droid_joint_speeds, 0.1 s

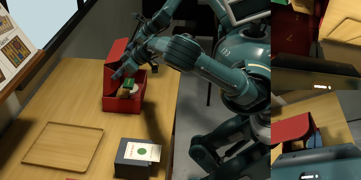R joints 136 29 -126 117 -107 58 92, 522 -113 979, 70 1 -71, 1 -100 0, 2. L joints 134 28 -125 116 -109 60 94, 522 102 977, 72 0 -70, 1 100 1, 2. Torso joints 269. Base. Camera 220 1124 1644, 18 -80 -57, -98 -20 -3

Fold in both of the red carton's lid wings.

[-0.06, -0.08, -0.14, 0.40, -0.89, 0.20, 0.92, 1.00, 0.04, -0.26, -0.24, 0.29, -0.69, 0.15, 0.98, 1.00, 0.000, 0.000, 0.000, 0.00]
